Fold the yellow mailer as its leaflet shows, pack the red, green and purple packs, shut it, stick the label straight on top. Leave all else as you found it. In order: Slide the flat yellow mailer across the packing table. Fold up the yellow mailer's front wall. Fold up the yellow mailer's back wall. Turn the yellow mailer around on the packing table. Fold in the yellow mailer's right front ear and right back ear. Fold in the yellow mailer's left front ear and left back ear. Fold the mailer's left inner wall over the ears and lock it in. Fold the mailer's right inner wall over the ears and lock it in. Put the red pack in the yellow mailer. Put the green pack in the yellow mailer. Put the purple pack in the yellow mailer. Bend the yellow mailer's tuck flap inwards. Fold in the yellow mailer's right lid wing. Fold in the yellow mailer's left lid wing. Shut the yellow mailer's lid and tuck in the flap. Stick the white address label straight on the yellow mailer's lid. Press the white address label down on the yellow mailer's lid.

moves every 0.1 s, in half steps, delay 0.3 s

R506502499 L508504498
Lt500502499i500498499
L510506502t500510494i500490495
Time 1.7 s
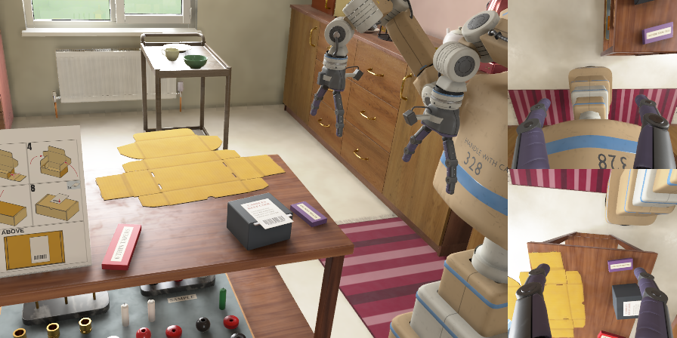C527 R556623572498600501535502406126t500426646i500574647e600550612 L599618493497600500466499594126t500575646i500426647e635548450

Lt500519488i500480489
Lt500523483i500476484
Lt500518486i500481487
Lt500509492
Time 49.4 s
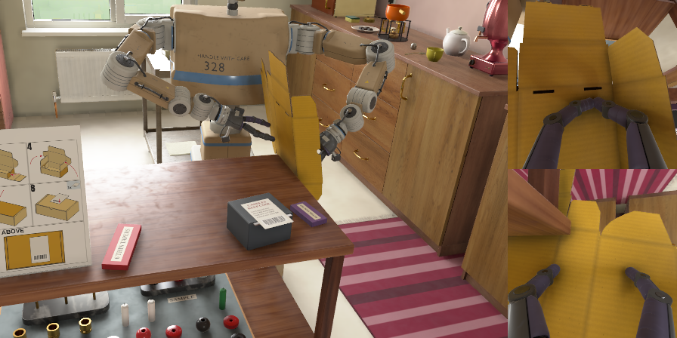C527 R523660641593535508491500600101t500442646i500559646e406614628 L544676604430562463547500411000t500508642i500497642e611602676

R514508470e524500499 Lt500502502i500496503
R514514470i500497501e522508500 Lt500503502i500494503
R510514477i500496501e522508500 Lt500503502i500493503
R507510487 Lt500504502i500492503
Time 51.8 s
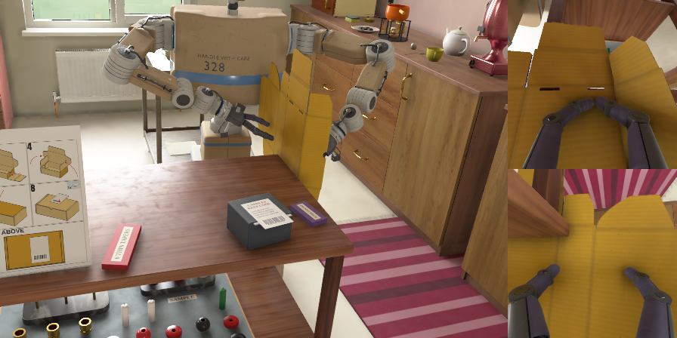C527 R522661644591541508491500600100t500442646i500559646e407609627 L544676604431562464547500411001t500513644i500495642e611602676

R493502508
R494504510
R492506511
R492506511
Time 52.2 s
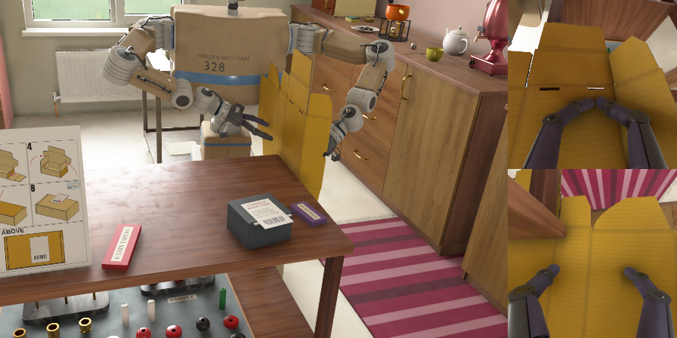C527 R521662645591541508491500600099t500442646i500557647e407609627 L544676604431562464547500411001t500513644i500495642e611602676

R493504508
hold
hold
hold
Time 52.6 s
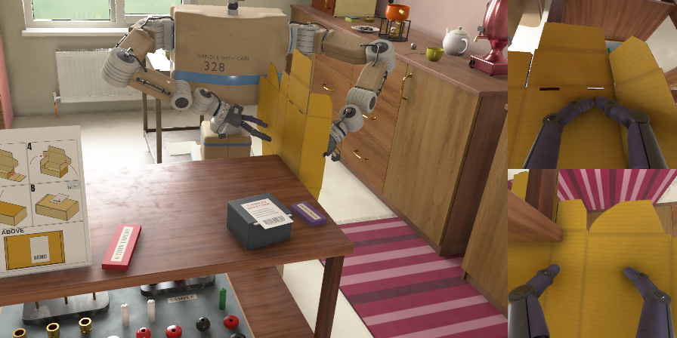C527 R520663647591541508491500600099t500442646i500557647e406611628 L544676604431562464547500411001t500513644i500495642e611602676

R471482492506508504500t500509500i500491500e479474499
R447466485513514507500t500512500i500488500e456454502
R443456485517518511500t500510500i500488500e457440504
R454454490518520513500t500506500i500488500e471434504
R465444493519522515500t500504500i500488500
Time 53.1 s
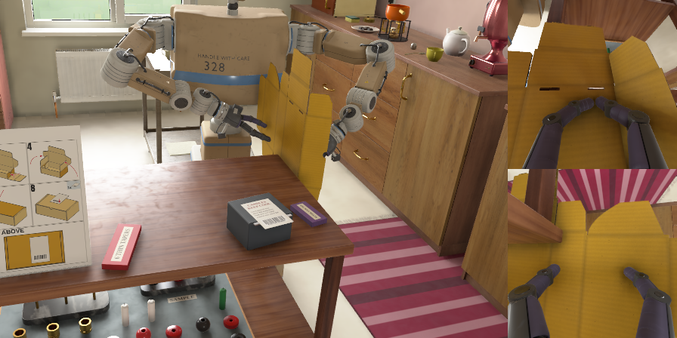C527 R518663647591542507493499600095t500444646i500556647e405610628 L544676604431562464546500411001t500513644i500495642e611602676

R471438497522522516500t500504500i500488500
R476434501522524516500t500507500i500488500
R479428504524526517500t500510500i500489500
R481424507525526518500t500512500i500495500e522378534
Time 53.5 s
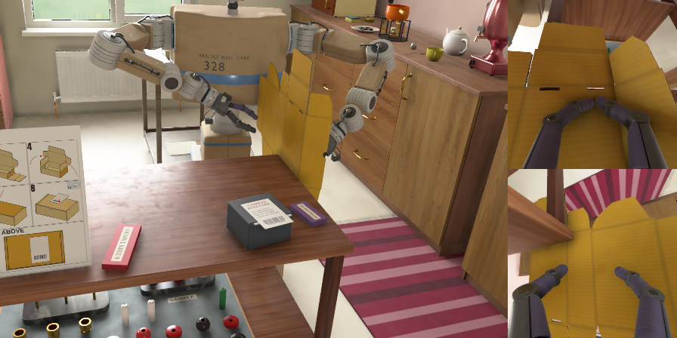C527 R508653644587549500508486599069t500455646i500540647e397596629 L544676604431562464547500411001t500513644i500495642e611602676

R482426509525526518500t500512500i500495500e523378544
R486428512523528519500t500502500i500495499
R489428513523528518500t500507498i500484496
R497426515523526518500t500504499i500496499
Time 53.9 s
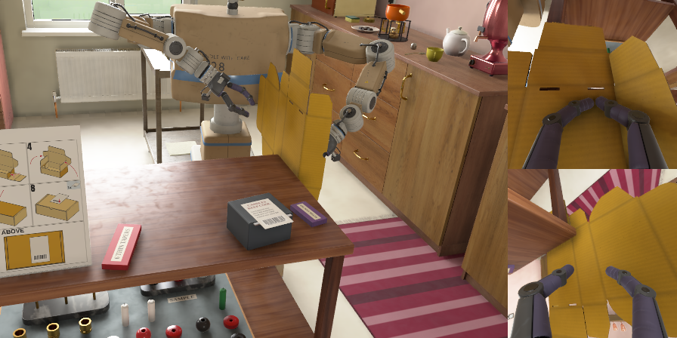C527 R504640644580559494528472592046t500465646i500528647e398575633 L544676604431562464546500411001t500513644i500495642e611602676

R500426518524526517500t500512497i500488496
R507424521524526517500t500500501i500507502
R513424525524526517500i500508502e533444555
R518426527524526517500t500496502
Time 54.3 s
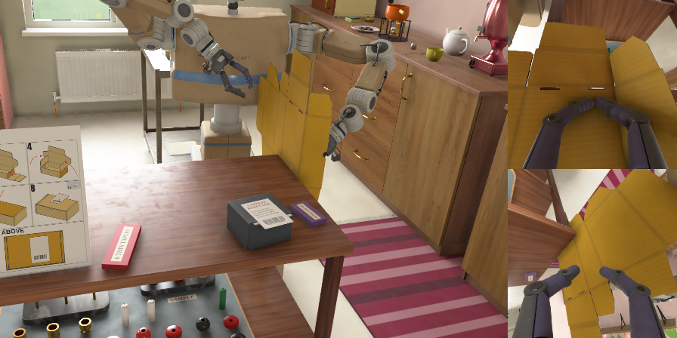C527 R502626646570570490548463580027t500474645i500518645e401554645 L544676604431562464546500411001t500513644i500495642e611602676

R522430529524528517500
R525444527523526518500
R530458523522524516500
R540476520521522514500
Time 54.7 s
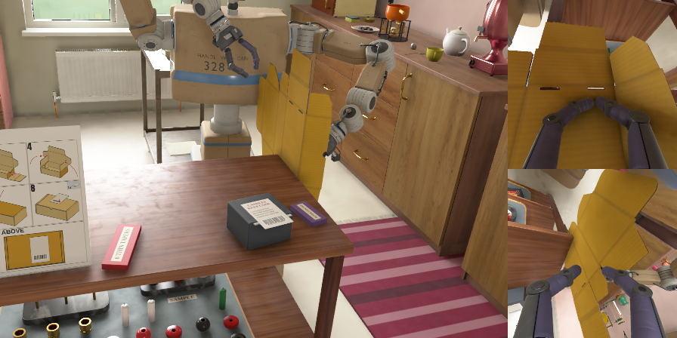C527 R505611651559580490566458562032t500475646i500523646e407543656 L544676604431562464546500411002t500513644i500495642e611602676

R549490520520520512500
R561498523517520511500
R564498523514518511500
R543498518
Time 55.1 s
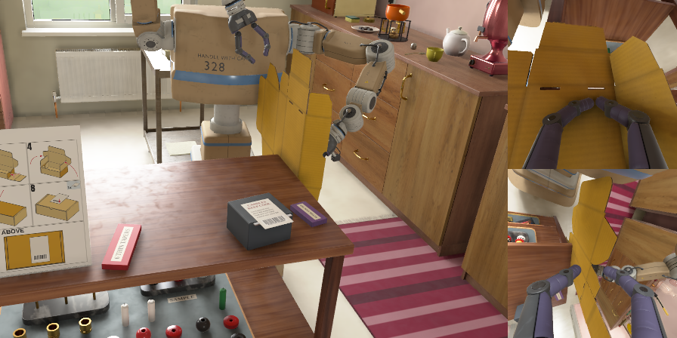C527 R510602655549587493579458544034t500475646i500525646e418538662 L544676604431562464547500411001t500513644i500495642e611602676

R513498507503504501500
R496498502
hold
Re505498506
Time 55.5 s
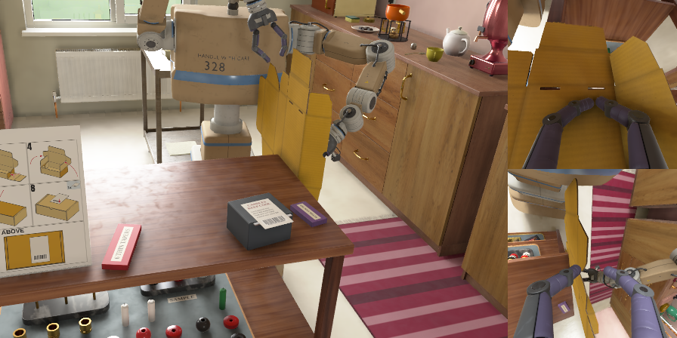C527 R523602659541591498588461528034t500475646i500525646e435539665 L544676604431562464546500411002t500513644i500495642e611602676

Re504492516
R496496502e501488524
Re501488529
R496500502e505488527
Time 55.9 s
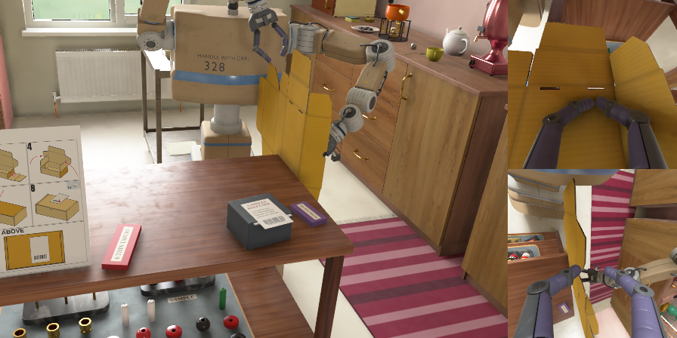C527 R523602659541591498588461527034t500475646i500525646e435539665 L544676604431562464547500411001t500513644i500495642e611602676

R498514505e510494520
R501526506499500498500
R501534506
R500532504e515514477
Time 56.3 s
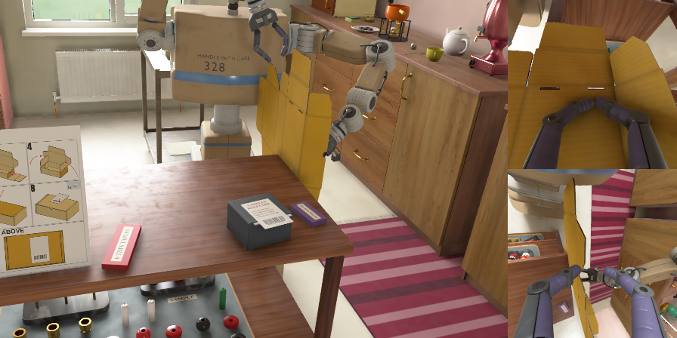C527 R524602659541591498588461527034t500475646i500525646e434536671 L544676604431562464547500411001t500513644i500495642e611602676

R497530504e513514477
R496526502e512512485
R496526505e512510489
R496522505
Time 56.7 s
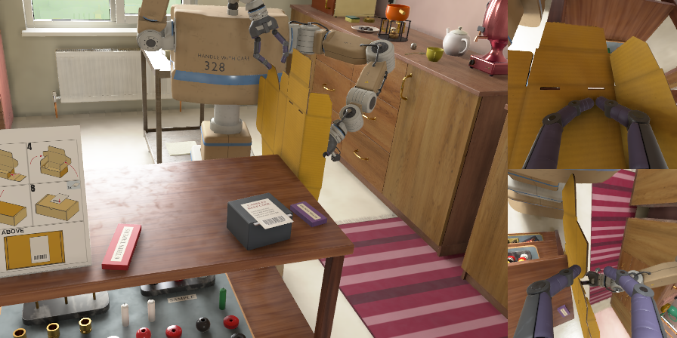C527 R524609660541591498588461527034t500475646i500525646e436536670 L544676604431562464547500411002t500513644i500495642e611602676

R496514502
hold
hold
hold
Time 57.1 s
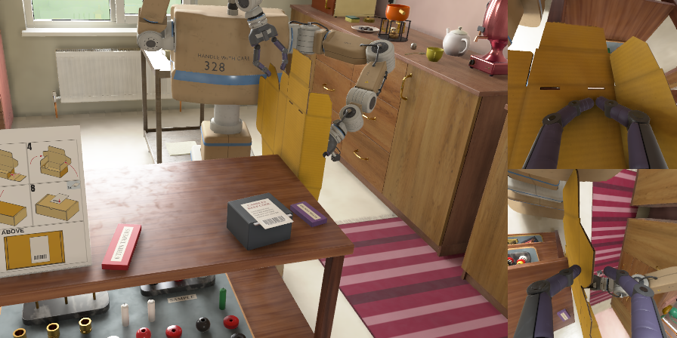C527 R524615661541591498588461527034t500475646i500525646e437538667 L544676604431562464547500411002t500513644i500495642e611602676

hold
hold
R495496503
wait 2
Rt500501500
Rt500505500i500496500
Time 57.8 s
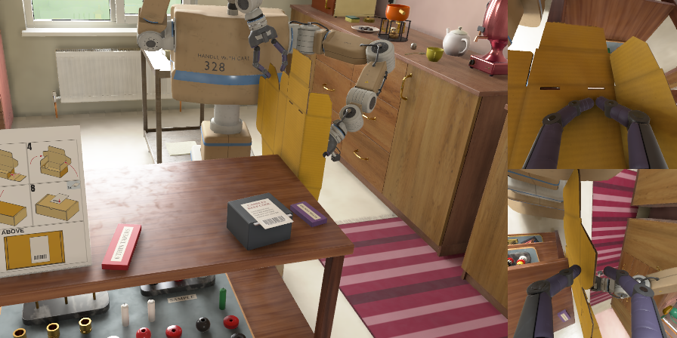C527 R524615661541591498588461527034t500475646i500525646e437538667 L544676604431562464547500411002t500513644i500495642e611602676

hold
Rt500505500i500496500
Rt500505500i500496500
Rt500505500i500496500
Rt500505500i500496500
Rt500505500i500496500
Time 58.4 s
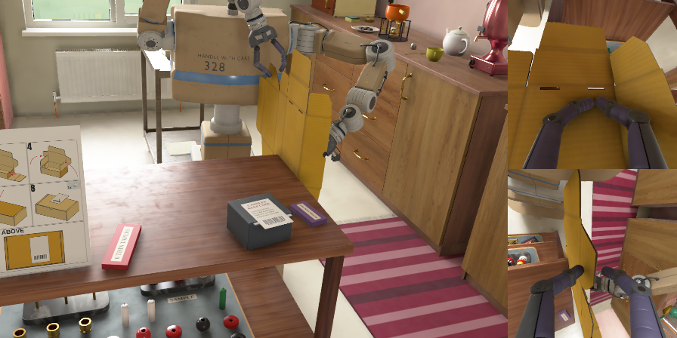C527 R524615661541591498588461527025t500480646i500521646e437538667 L544676604431562464547500411002t500513644i500495642e611602676

Rt500505500i500496500
Rt500499500i500496500
Ri500496501
Ri500496500
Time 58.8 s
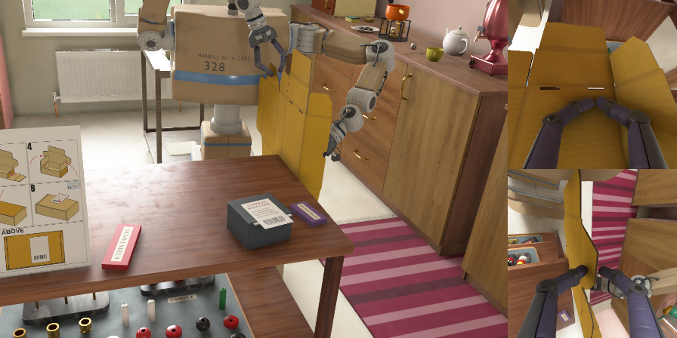C527 R524615661541591498588461527015t500485646i500517646e437538667 L544676604431562464547500411002t500513644i500495642e611602676

Ri500495500
Ri500494500
Ri500495500
Ri500495500
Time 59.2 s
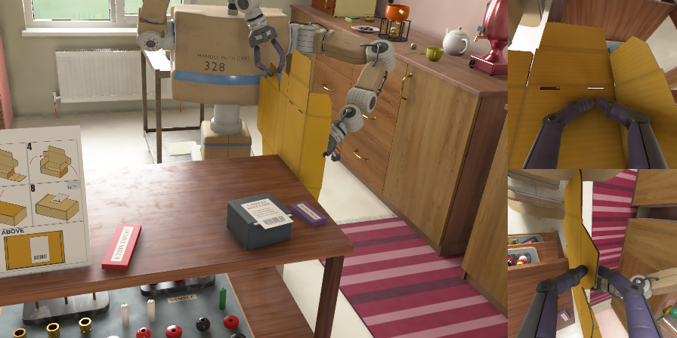C527 R524615661541591498588461527011t500485646i500512647e437538667 L544676604431562464547500411002t500513644i500495642e611602676

Rt500507497i500492496
Rt500506500i500498500
Rt500501500i500498500
Rt500507497i500486494
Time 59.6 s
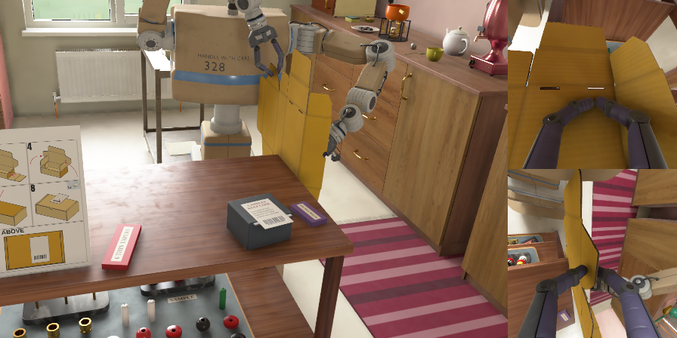C527 R524615661541591498588461527005t500484646i500506647e437538667 L544676604431562464547500411002t500513644i500495642e611602676

Rt500515492i500474484
Rt500520489i500471480
Rt500519490i500473482
Rt500519490i500472481
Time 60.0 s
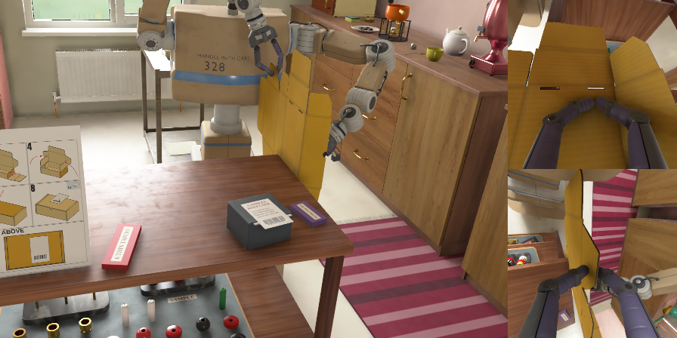C527 R524615661541591498588461527002t500487646i500505647e437538667 L544676604431562464547500411002t500513644i500495642e611602676

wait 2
R484496499501500493500 L484490499
R470498493503500487500 L487488500
R459498490505500484500 L488486499
R455500487505500484500 L489486501
